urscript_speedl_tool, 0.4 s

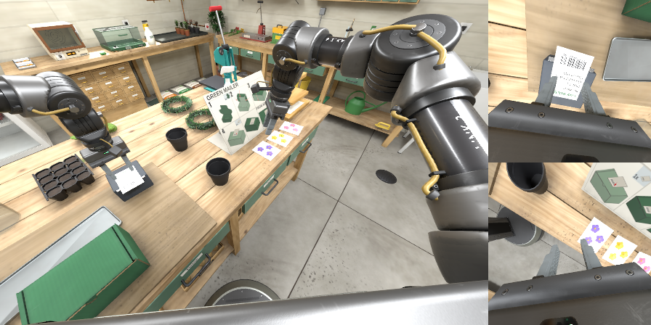R 91 376 530, -21 98 -1, -8 0 100, 41. L -442 456 374, -1 100 -5, -68 -4 -73, 48. Base. Camera 587, 0 74 68, 100 0 0

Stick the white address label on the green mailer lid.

speedl(in_tool([0.000, 0.000, 0.000, 0.00, 0.00, 0.00]), a=5) # right
rq_move(160) # right
speedl(in_tool([0.044, -0.017, -0.003, -0.35, -0.25, 1.21]), a=5) # left
rq_move(144) # left
set_base([0.000, 0.000, 0.000])
